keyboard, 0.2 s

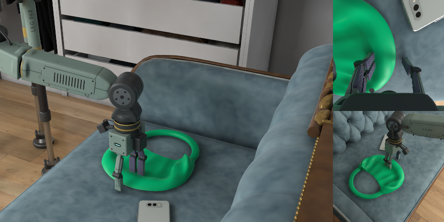R -82 678 884, 0 100 0, -49 0 -87, 70. Camera 698, 1 48 88, 100 -2 0

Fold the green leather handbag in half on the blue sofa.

> x40
